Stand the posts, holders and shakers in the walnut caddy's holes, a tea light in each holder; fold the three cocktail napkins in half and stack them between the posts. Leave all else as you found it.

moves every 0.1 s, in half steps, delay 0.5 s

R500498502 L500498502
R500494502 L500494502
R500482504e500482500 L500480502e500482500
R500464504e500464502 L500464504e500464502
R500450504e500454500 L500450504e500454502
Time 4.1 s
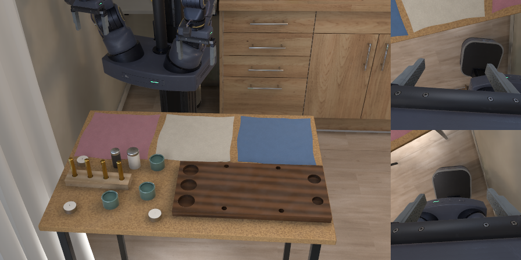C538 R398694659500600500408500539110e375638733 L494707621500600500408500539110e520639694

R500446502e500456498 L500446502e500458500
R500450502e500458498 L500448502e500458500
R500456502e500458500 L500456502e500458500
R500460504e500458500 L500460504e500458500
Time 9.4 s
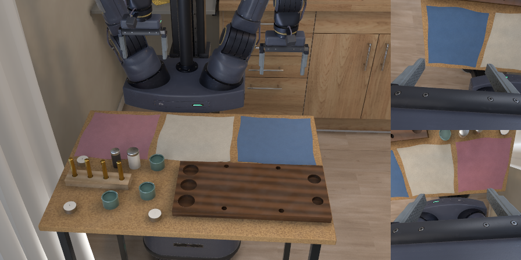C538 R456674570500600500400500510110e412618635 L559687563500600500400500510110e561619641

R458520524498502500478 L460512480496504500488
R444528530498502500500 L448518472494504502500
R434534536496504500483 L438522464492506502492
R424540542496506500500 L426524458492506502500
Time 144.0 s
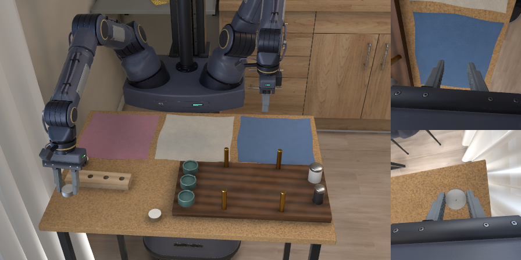C538 R405733491495596473401500517037e418653581 L549721568500600500510500599041e563620633

R600498502500488500500e552504496
R598498502500488500500e554506498
R600498504500488500500
R600500504500488498500
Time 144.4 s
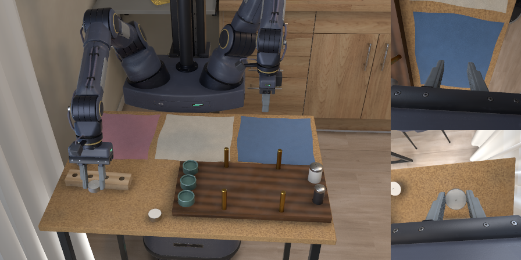C538 R426732491498596473400500508037e427650581 L549722568500600500510500599041e563620633

R600498502500488498500
R598498502500488500500
R598498502500488500500
R586498502498490498500
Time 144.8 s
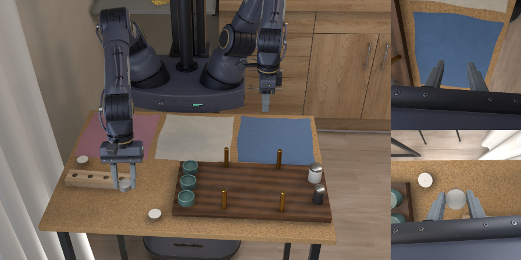C538 R451732491500596473400499498037e438651581 L549722568500600500510500599041e563620633

R576498502498492498500
R560500502500492500500
R546504502500494500500
R526510502
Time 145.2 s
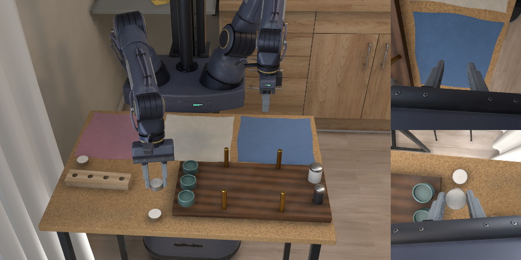C538 R472732490503596473401500489037e449655580 L550722568500600500510500599041e563620633

R508512502
hold
R496502502
hold
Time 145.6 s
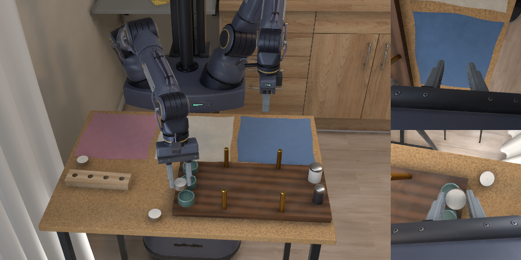C538 R484732490504596473401500484037e456660579 L550722568500600500510500599041e563620633

hold
hold
hold
hold
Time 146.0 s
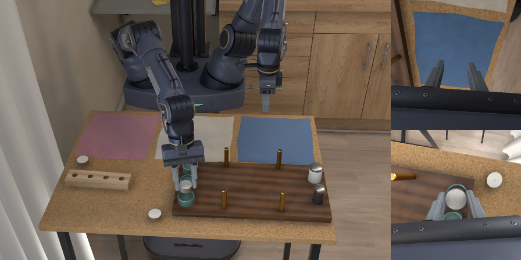C538 R485734490504596473401500484037e456661579 L549722568500600500510500599041e563620633

R496498504
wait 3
R498504502
R498512502
R498520502
R498522502
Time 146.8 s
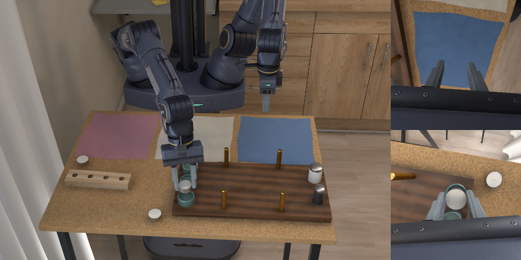C538 R485734491504596473401500484037e456661579 L549722568500600500510500599041e563620633

R498518502
R500512502
R500506504
R498502504
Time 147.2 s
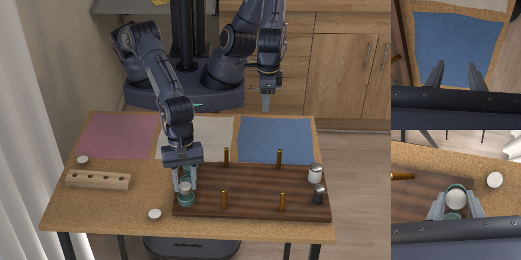C538 R485737490504596473401500484037e456662578 L549722568500600500510500599041e563620633

hold
R498498502
hold
hold
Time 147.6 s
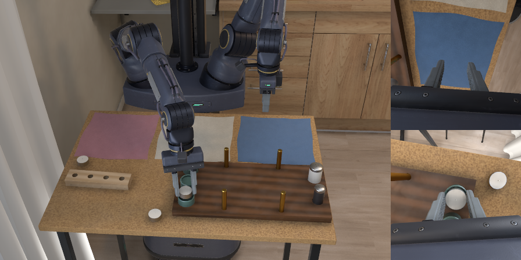C538 R485740490504596473401500484037e456663578 L549722568500600500510500599041e563620633

hold
R498502502
R498504502
R498504502
R498504504
R498504504
R498504502
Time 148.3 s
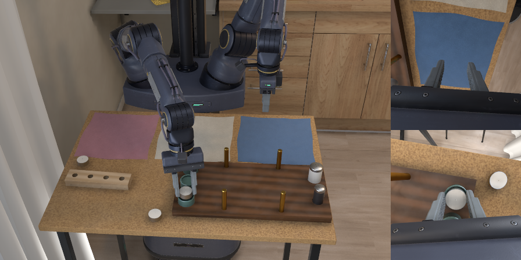C538 R485741490504596473401500484037e456663578 L549722568500600500510500599041e563620633

R498504502
R498504502
R498498502
hold
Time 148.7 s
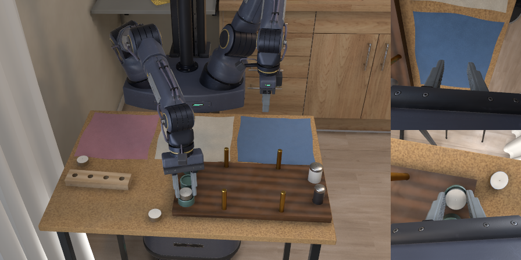C538 R485742491504596473401500484037e456664578 L549722568500600500510500599041e563620633

hold
hold
hold
hold
R498498502500500500513
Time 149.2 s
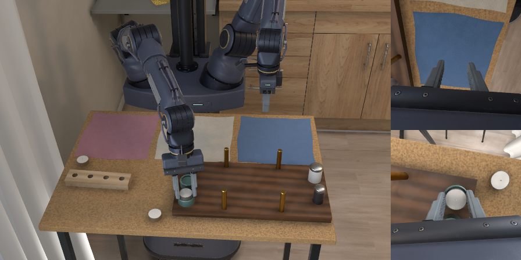C538 R485742490504596473401500484037e457664577 L549722568500600500510500599041e563620633

hold
hold
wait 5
R498490502
R498478502
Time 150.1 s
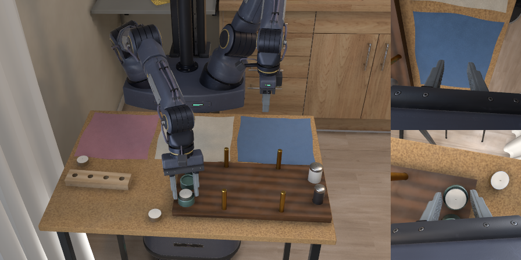C538 R485742490504596473401500484050e457664577 L549722568500600500510500599041e563620633

R498464502
R492456500
R466466490
R438482478
R422496470500502500500
R420500468
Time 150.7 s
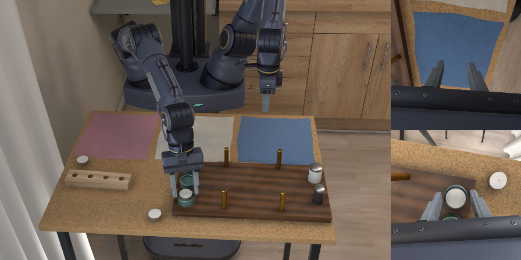C538 R485739490504596473401500484050e456663578 L549722568500600500510500599041e563620633

R430508474
R444518480
R470530490
R488540498
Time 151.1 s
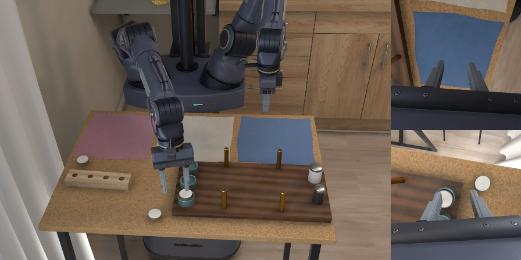C538 R474734486504596473401500485050e450663576 L549722568500600500510500599041e563620633

R498534502
R498520502
R498510502
hold
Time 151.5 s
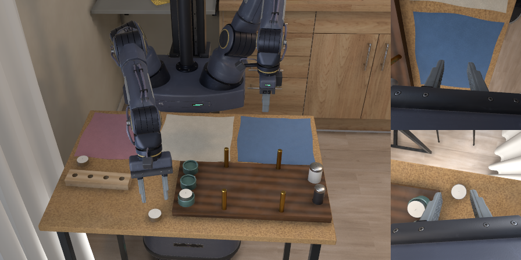C538 R462739481504596473401500485050e445668573 L549722568500600500510500599041e563620633

hold
hold
R498506504
R498518504500502500500
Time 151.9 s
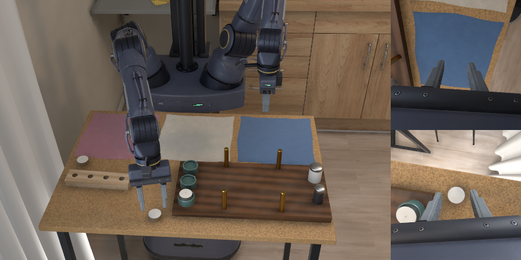C538 R462744481504596473401500485050e445670572 L549722568500600500510500599041e563620633

R498528504
R500532502
R500528502
R498522504
R498510504
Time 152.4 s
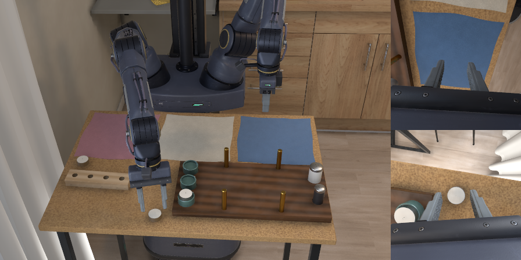C538 R462745481504596473401500486050e445671572 L549722568500600500510500599041e563620633

hold
hold
R500496502500500498497
hold
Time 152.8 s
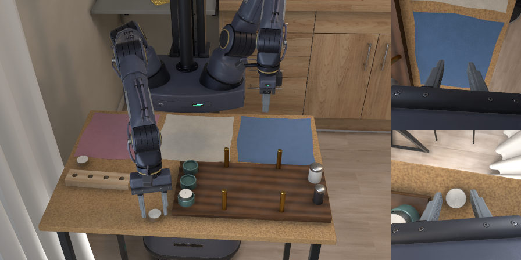C538 R462752481504596473401500486050e445673571 L549722568500600500510500599041e563620633

R498498502
hold
R498498502500500500497
hold
R498498502500500500497
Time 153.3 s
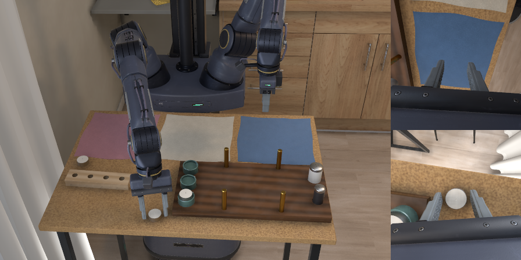C538 R462752481504596473401500486048e445674571 L549722568500600500510500599041e563620633

hold
R498498504500500500497
hold
R500498502498500500497
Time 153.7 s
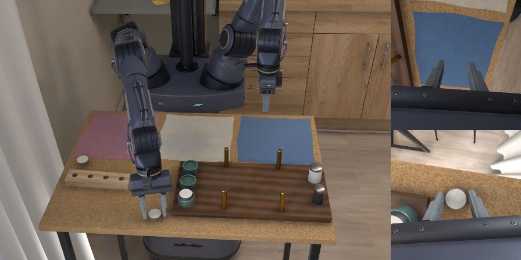C538 R462752481504596473401500486041e445674571 L549722568500600500510500599041e563620633

hold
R498498502500500500497
R498498502500500500497
R498500502500500500497
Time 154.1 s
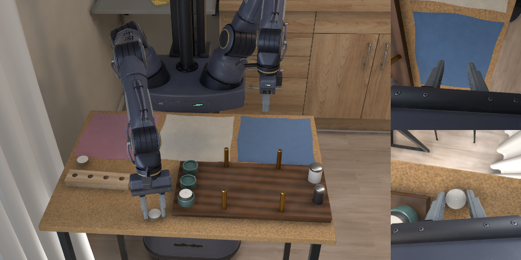C538 R462752481504596473401500486038e445674571 L549722568500600500510500599041e563620633

R500498504500500500497
R498498504500500500497
hold
hold
